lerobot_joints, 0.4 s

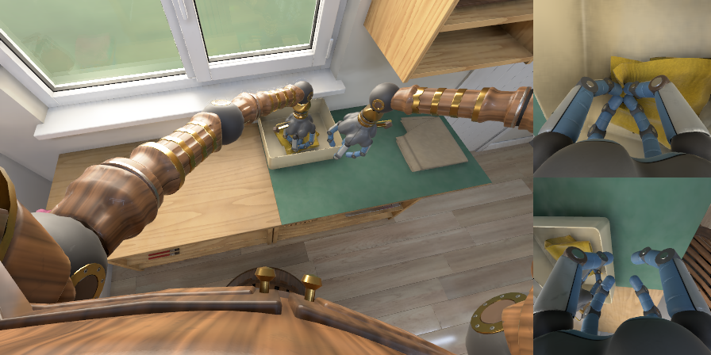R joints 44 87 -118 99 84 -53 -99, 675 -195 1012, 5 16 -99, -91 42 2, 51, tips 0 -35 179, 35 1 179, 0 35 179, -35 0 179. L joints -3 62 -87 31 81 -71 -70, 766 -37 868, -14 -8 -99, 23 97 -11, 9, tips 0 16 174, 13 1 172, -1 -12 172, -16 0 173. Torso joints 552. Base. Camera 103 7 1777, 46 7 -88, 15 -99 0
{"right_j1.pos": 44.3, "right_j2.pos": 87.1, "right_j3.pos": -118.1, "right_j4.pos": 99.4, "right_j5.pos": 84.3, "right_j6.pos": -53.3, "right_j7.pos": -98.7, "right_grip.pos": 26, "right_thumb_x.pos": 0.0, "right_thumb_y.pos": -35.2, "right_thumb_z.pos": 178.9, "right_index_x.pos": 35.1, "right_index_y.pos": 0.5, "right_index_z.pos": 179.2, "right_middle_x.pos": -0.1, "right_middle_y.pos": 35.1, "right_middle_z.pos": 178.9, "right_ring_x.pos": -34.9, "right_ring_y.pos": 0.2, "right_ring_z.pos": 178.7, "left_j1.pos": -2.7, "left_j2.pos": 61.8, "left_j3.pos": -87.2, "left_j4.pos": 31.1, "left_j5.pos": 81.1, "left_j6.pos": -71.1, "left_j7.pos": -70.3, "left_grip.pos": 4, "left_thumb_x.pos": 0.0, "left_thumb_y.pos": 16.3, "left_thumb_z.pos": 174.0, "left_index_x.pos": 13.4, "left_index_y.pos": 0.6, "left_index_z.pos": 172.1, "left_middle_x.pos": -0.6, "left_middle_y.pos": -11.8, "left_middle_z.pos": 172.0, "left_ring_x.pos": -15.8, "left_ring_y.pos": 0.1, "left_ring_z.pos": 173.3, "t1.pos": 551.8, "forward.pos": 0.0, "left.pos": 0.0, "turn_left.pos": 0.0}

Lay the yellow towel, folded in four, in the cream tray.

{"right_j1.pos": 44.3, "right_j2.pos": 87.1, "right_j3.pos": -118.1, "right_j4.pos": 99.5, "right_j5.pos": 84.3, "right_j6.pos": -53.3, "right_j7.pos": -98.7, "right_grip.pos": 26, "right_thumb_x.pos": 0.0, "right_thumb_y.pos": -35.2, "right_thumb_z.pos": 179.1, "right_index_x.pos": 35.0, "right_index_y.pos": 0.4, "right_index_z.pos": 179.3, "right_middle_x.pos": -0.1, "right_middle_y.pos": 35.4, "right_middle_z.pos": 178.8, "right_ring_x.pos": -34.5, "right_ring_y.pos": 0.3, "right_ring_z.pos": 178.5, "left_j1.pos": -0.1, "left_j2.pos": 62.5, "left_j3.pos": -87.5, "left_j4.pos": 36.0, "left_j5.pos": 80.1, "left_j6.pos": -72.5, "left_j7.pos": -67.8, "left_grip.pos": 0, "left_thumb_x.pos": 0.0, "left_thumb_y.pos": 0.4, "left_thumb_z.pos": 164.1, "left_index_x.pos": -8.5, "left_index_y.pos": -0.3, "left_index_z.pos": 157.8, "left_middle_x.pos": 0.4, "left_middle_y.pos": 8.6, "left_middle_z.pos": 158.0, "left_ring_x.pos": 8.7, "left_ring_y.pos": 0.2, "left_ring_z.pos": 156.7, "t1.pos": 551.7, "forward.pos": 0.0, "left.pos": -0.1, "turn_left.pos": 0.0}
